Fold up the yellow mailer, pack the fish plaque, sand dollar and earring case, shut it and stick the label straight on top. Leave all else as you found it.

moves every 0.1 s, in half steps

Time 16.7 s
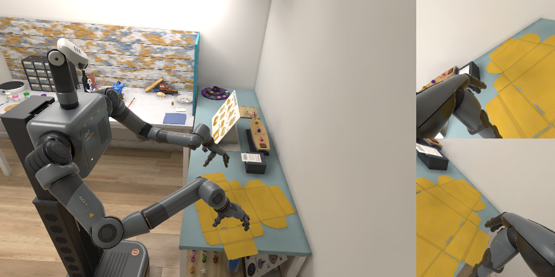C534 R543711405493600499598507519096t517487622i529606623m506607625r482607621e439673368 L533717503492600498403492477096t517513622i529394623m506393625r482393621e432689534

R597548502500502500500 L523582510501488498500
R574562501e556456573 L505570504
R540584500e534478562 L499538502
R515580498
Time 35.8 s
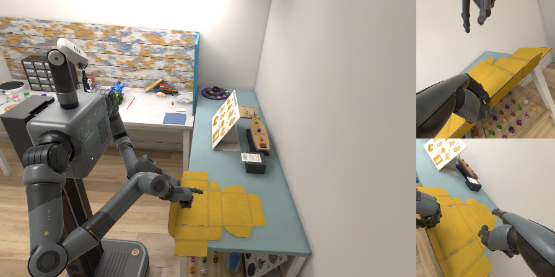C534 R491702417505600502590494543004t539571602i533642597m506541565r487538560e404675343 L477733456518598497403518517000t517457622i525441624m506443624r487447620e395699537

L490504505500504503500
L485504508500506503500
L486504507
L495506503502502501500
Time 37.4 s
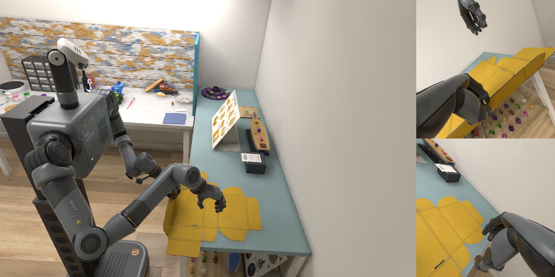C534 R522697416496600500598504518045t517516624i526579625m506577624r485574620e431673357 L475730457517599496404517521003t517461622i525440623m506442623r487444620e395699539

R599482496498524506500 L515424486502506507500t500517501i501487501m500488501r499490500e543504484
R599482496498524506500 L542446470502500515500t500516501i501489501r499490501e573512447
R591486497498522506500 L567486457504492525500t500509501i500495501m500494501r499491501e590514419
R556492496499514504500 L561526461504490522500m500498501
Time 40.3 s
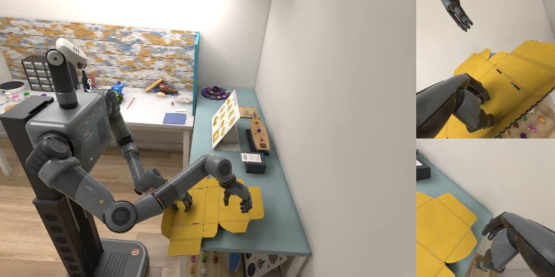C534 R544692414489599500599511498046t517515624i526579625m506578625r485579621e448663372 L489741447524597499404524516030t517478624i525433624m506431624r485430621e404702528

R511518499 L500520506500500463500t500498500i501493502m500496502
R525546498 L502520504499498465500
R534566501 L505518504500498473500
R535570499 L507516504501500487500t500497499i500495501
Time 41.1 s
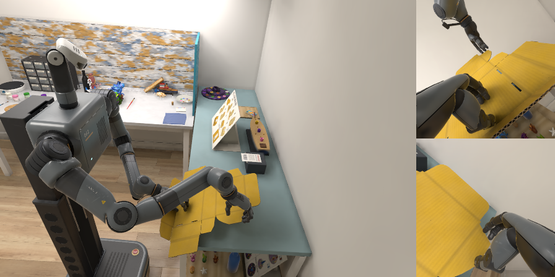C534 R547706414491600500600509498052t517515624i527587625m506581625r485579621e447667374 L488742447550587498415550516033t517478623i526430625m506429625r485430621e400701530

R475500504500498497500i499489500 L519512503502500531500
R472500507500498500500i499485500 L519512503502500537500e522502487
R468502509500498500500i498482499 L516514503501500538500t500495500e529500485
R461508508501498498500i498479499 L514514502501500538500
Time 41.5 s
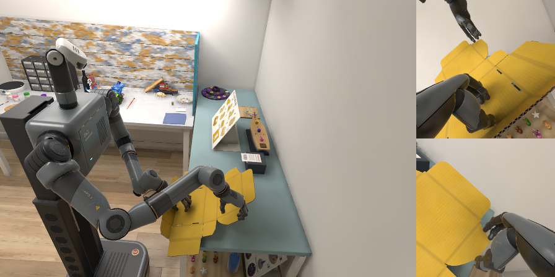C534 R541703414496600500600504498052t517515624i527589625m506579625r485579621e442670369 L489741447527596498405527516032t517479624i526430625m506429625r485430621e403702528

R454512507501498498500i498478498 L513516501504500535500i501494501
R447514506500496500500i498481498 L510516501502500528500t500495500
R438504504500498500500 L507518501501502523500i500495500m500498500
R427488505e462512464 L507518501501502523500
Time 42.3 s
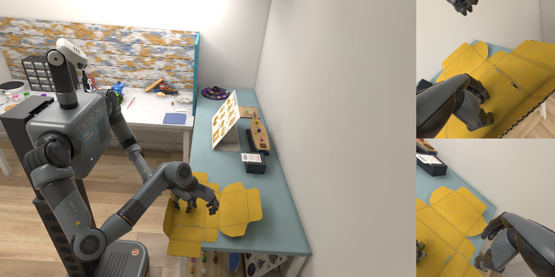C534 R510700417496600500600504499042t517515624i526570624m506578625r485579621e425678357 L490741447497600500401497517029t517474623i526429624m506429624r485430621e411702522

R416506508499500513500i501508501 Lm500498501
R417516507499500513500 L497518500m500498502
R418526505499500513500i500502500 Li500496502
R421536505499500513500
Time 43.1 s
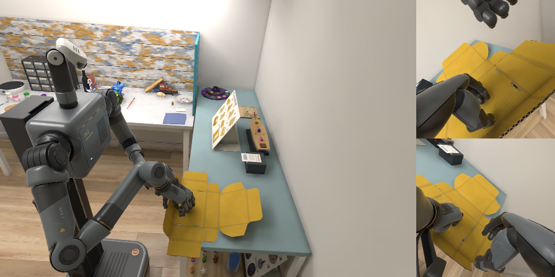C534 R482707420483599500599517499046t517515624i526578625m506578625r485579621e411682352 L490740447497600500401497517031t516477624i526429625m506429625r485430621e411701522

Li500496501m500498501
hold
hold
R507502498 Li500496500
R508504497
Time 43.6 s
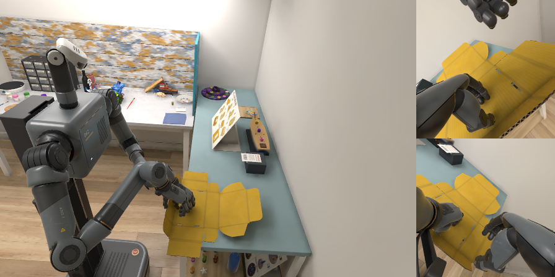C534 R483707420483598500598517499046t517515624i526578625m506578625r485579621e412682353 L490740447497600500401497517031t516477624i526429625m506429625r485430621e411701522

hold
Lm500498501
hold
R503500500
R531488498500500497500
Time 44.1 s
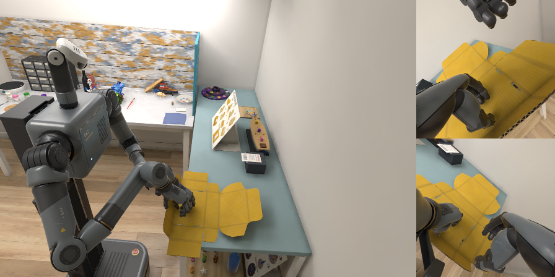C534 R484706419483599500599517499046t517515624i526578625m506578625r485579621e412682352 L490740447497600500401497517031t516477624i526429624m506429624r485430621e411701522

R569470494499500492500 Li500496501
R593466494499500489500 Lm500498501
R600476492501500487500
R603490492501500487500
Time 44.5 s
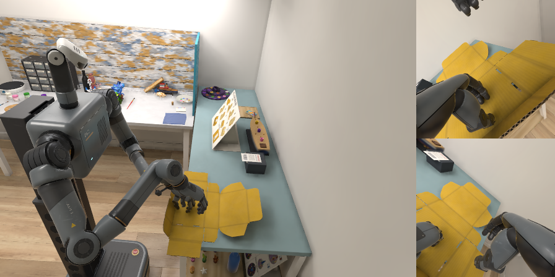C534 R501700418490600500599510499047t517515624i526578625m506578625r485579621e422679356 L490740447497600500401497517031t516477624i526429624m506429624r485430621e411701522

R603502492501500487500
R603514492499500489500
R603526492501500490500
R600536492501500496500e542484528
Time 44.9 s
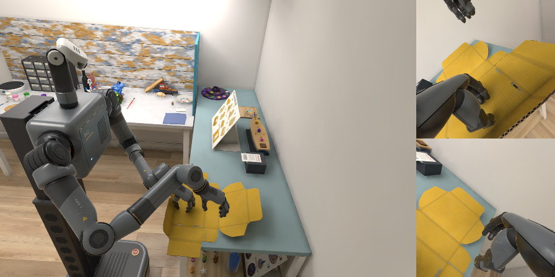C534 R526704416498600500600502499047t517515624i526578625m506578625r485579621e431676362 L490740447497600500401497517031t516477624i526429624m506429624r485430621e411701522

R594542492500500503500 Li500497502
R583524493
R566496494500500503500
R534460495500498503500
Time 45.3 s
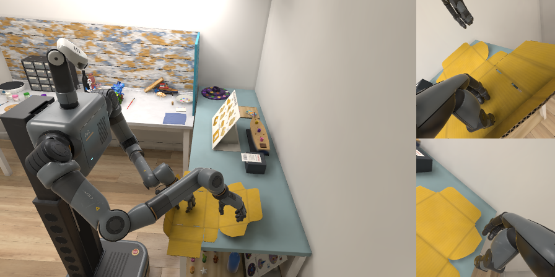C534 R542705415494600500600506499047t517515624i526578625m506578625r485579621e442671369 L491740447497600500401497517031t516477624i526431625m506429625r485430621e411701522

R501426493502496501500
R479442479502490507500 Li500495500
R468486461503480518500
R464516453503476524500
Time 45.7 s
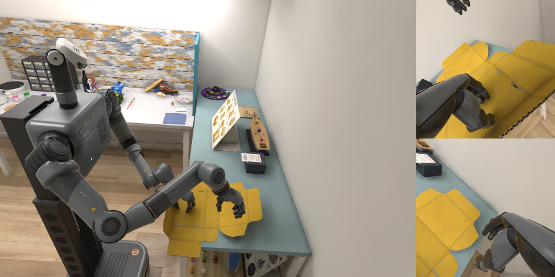C534 R536696409486599500598514510047t517515624i526578625m506578625r485579621e442667365 L490740447497600500401497517032t516477624i526429625m506428625r485430621e411701522

R463524451503474527500 Lm500500501
R461524453503474527500 Lm500500501
R463522454503474527500 Lm500500501
R464524453503474527500 Li500495501
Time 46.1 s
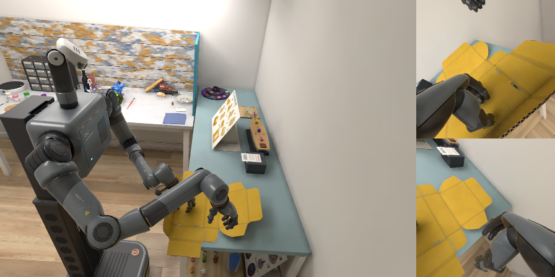C534 R526701399467594498590533529047t517515624i526578625m506578625r485579621e439666360 L490740447497600500401497517031t516477624i526430624m506428624r485430621e412701522

R464524453503474527500
R463524454502476528500 Lm500501501
R463524454502476528500
R463524454503474527500
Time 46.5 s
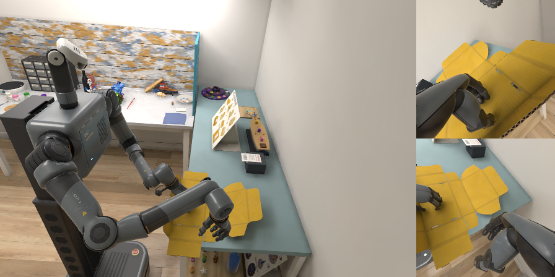C534 R517706389449586492574549546047t517515624i526578625m506578625r485579621e439664358 L491740447497600500402497517031t516477624i526430624m506428625r485430621e412701522

R463524454503474524500
R475518468501482517500
Lm500501501
R501502498500500503500
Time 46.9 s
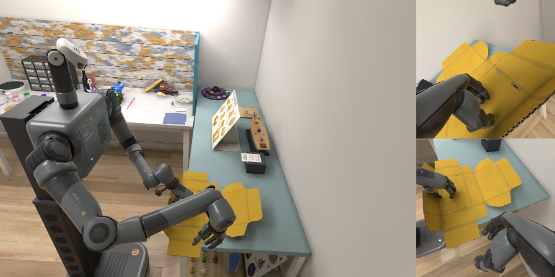C534 R512708383442580487564555554047t517515624i526578625m506578625r485579621e439663357 L491740447497600501402497517031t516477624i526430624m506429625r485430621e412701522

Lm500502501
Rt503502500i500504500m500497500r500497500
Rt517516500i501513500m500492501r501492501 Li500494501
Rt517524497i501516499m500485495r501486497
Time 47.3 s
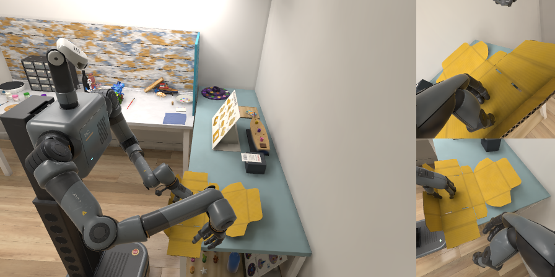C534 R512708383442580487564555554043t523520624i527584625m506575625r485576621e439663357 L491740447497600501402497517031t516477624i526430624m506429625r485430621e412701522

Rt515533488i502516498m500485495r501486496
Rt509533484i502515497m500486494r501486495
Rt505528484i502515496m500487493r501487494
Rt501520488i502515495m500487492r501487494
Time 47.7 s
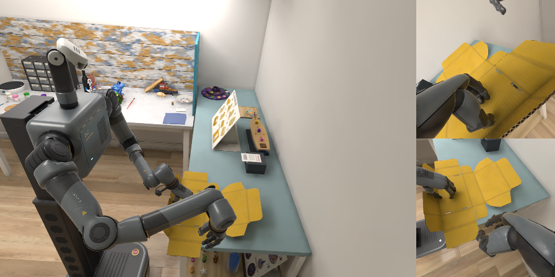C534 R512708383442580487564555554001t540563607i529608621m506553616r487554614e439663357 L491740447497600501402497517031t516477624i526430624m506429625r485430621e412701522

Ri502515494m500488492r501488493
Ri502514493m500489491r501489492
Rt500502499i502514492m500490490r501489491 Lm500502500
Ri502513491m500491490r501490491
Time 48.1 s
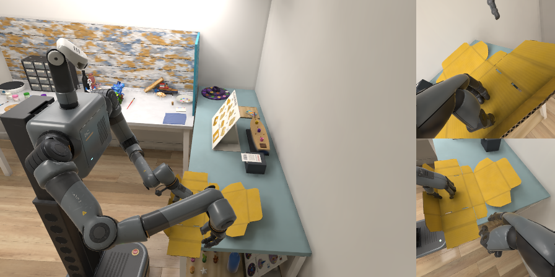C534 R512708383442580487564555554000t539571602i531624613m506540605r488541605e439663357 L491740447497600501402497517031t516477624i526430624m506429625r485430621e412701522

Ri501512490m500492489r501491490 Li501493502
Ri501510491m500492489r501492490 Lm500502501
R503502500i501510490m500493489r500493489
Rm500495490r500493489
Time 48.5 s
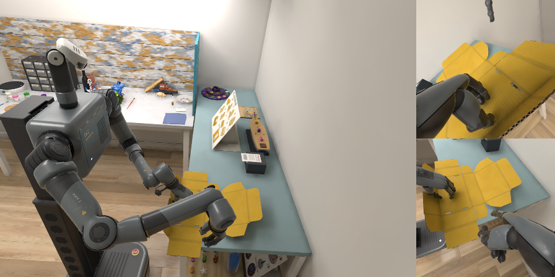C534 R511708383442580487564555554000t539571602i533641599m506529590r488529590e439663357 L490740447497600500401497517030t516477624i526429625m506430625r485430621e411701522

Rm500498493r500494489 Lm500500499
R503504500m500500494r500497491
Rm500501495r500499493 Li501494500
Rm500501496r500501495 Lm500499500
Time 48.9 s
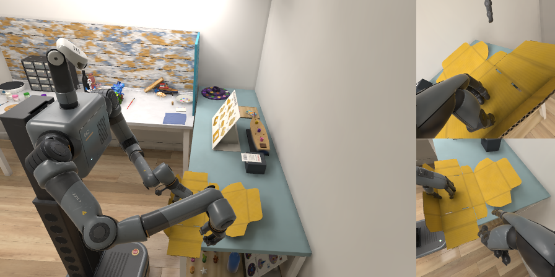C534 R511709384442580487564555554000t539571602i533642597m506528582r489525579e439663357 L490740447497600500401497517031t516477624i526429625m506430624r485430621e411701522

Rm500502496r500501495
Rm500502496r500501496
R506502500502502501500t492474516i497476519m500514524r499513523
R513504501510514506500t479443521i494440528m500544545r496553546 Lm500499501
R517506502519526509500i495450522r496551540 Lm500499501
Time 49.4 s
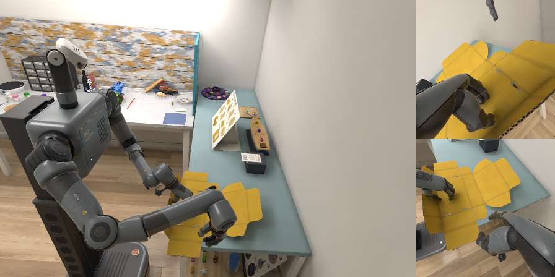C534 R512709384440579492565555553018t531546618i530615618m506545606r488542604e440663358 L490740447497600500401497517031t516477624i526428624m506430624r485430621e411701522

R519508503522530508500t487467505i497468507 Li500495502m500499501
R519508503520530510500t494488500i499488500m500516504r499514502 Lm500498501
R519506503520530510500i499494500m500509502
R517506502520530510500
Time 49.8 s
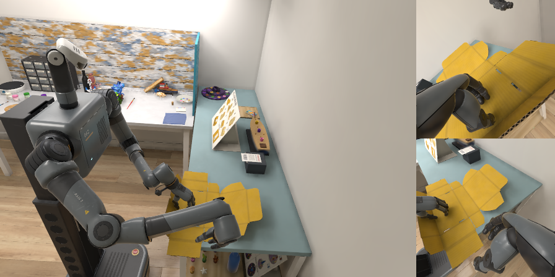C534 R516709386436574519573551546050t517514623i527582624m506579624r484581621e441663360 L490740447497600500401497517031t516477624i526429625m506430625r485430621e411701522

R517508502520530510500t500499500
R517508502522530508500 Lm500498500
R517510502522530508500 Li500495501
R517510502520530510500
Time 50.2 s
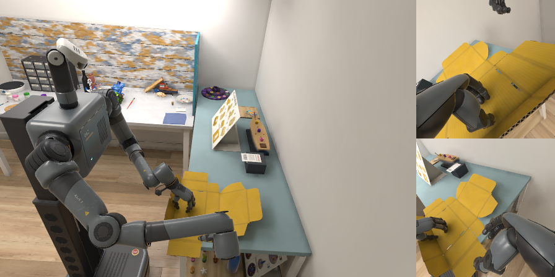C534 R519710387438564545579550537051t517513623i527581625m506581624r484581621e441665362 L490740447497600500401497517031t516477624i526429625m506429625r485430621e411701522

R516508503520530510500
R516508503519530509500
R516508503520530510500e488510495
R516508503520528510500 Lm500501500
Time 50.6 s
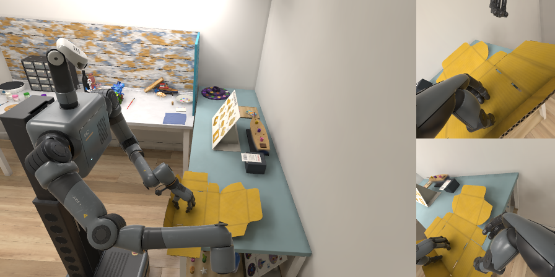C534 R522711389447551568582551526052t517513623i527581625m506581624r484581621e439667362 L490740447497600500401497517032t516477624i526429625m506428625r485430621e411701522

R516508503520530510500
R514510505522530508500 L496520502502500501500
R514510505522530508500 L493522502501500487500i500495500
R514510505520530510500 L490522502501502474500
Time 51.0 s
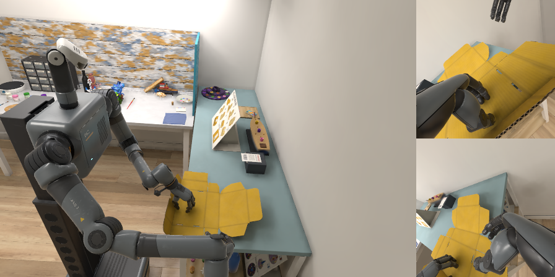C534 R525712390459538583583552517052t517513623i527581625m506581624r484581621e436672361 L490741447500600499401500517031t516477624i526430625m506429625r485430621e409702523

R513508506520530510500 L490522502502500467500
R513508506520530510500 L492522503501500466500
R513510506520530510500 L495522503501500466500t501501500e473500522
R515508508522530508500 L496522505501498466500i500497501e479498518
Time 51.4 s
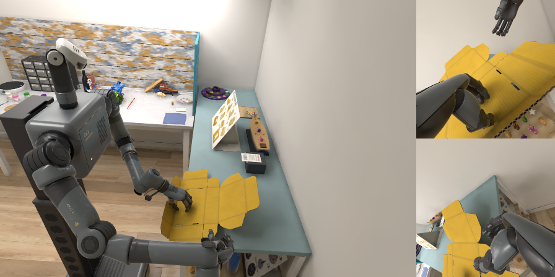C534 R528713392480519596582557506052t517513623i527581625m506581624r484581621e430678362 L489741447529596498406529517032t516477623i526428624m506429624r485430621e402702528

R515508508522530508500 L499522504501498466500
R513510509520530510500 L502520504501500469500t501499500i500499500
R513512509520530510500 L502520504t501493500i500502500m500501500
R513510506519526509500 L507518504501500496500t501489498i500505499m500503499
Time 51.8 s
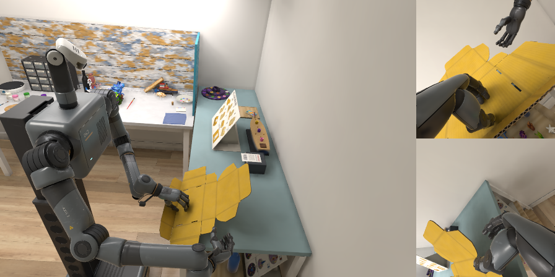C534 R532714394502502600578562497052t517513623i527581625m506581624r484581621e423684363 L488742446549587497414548517032t517477623i526428625m506429624r485430621e399702530

R509506505510514506500 Lt501488498i499507499
Lt501491498
R506504500 Lt501497500i500504500m500500501
R504504498500500500500 Lt500501501i500502500m500499501
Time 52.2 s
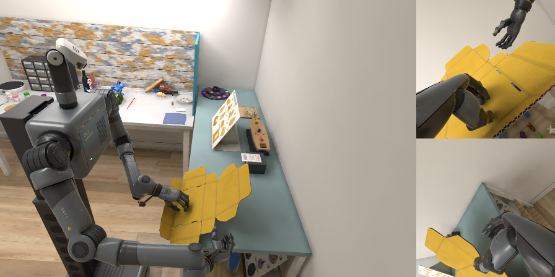C534 R532714395508498600576564495052t517513623i527581625m506581624r484581621e421686364 L488742446549587497415549517023t517470622i526430624m506432624r485430621e399702530

R506504508t500504500i500496500m500496500r500496500 Lt500503501i500501500m500498501
R508504533t500505500i500495500m500495500r500495500 L507516504t500504501m500498500
R509504556t500505500i500495500m500495500r500495500
R510504565t500504500i500495500m500495500r500495500 Lt500505501
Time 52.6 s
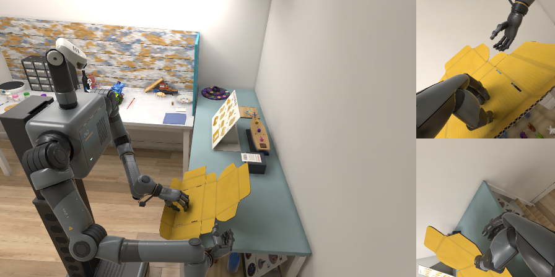C534 R533714401508498600577564495043t517517623i526576625m506576624r485577621e421687366 L488742446549587497415549517023t517471623i526431624m506431624r485430621e399702530

R510504565t500504500i500495500m500495500r500496500
R510504562i500495500m500495500r500496500e501508514 Li500500501
R510504562t500503500i500495500m500495500r500496500e501506514
R510502562t500503500i500495500m500495500r500496500 Li500499500
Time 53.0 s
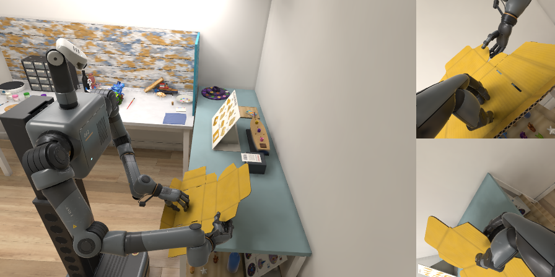C534 R535714415508498600577564495033t517521623i526570625m506570624r485571621e421689370 L488742446549587497415549517024t517471623i526431625m506430624r485430621e399702530

R509502556t500504500i500495500m500495500r500496500 Lt500505501
R508504531t499504500i500495500m500495500r500496500
R505504510t499504500i500495500m500495500r500496500
Rt500504500i500495500m500495500r500496500
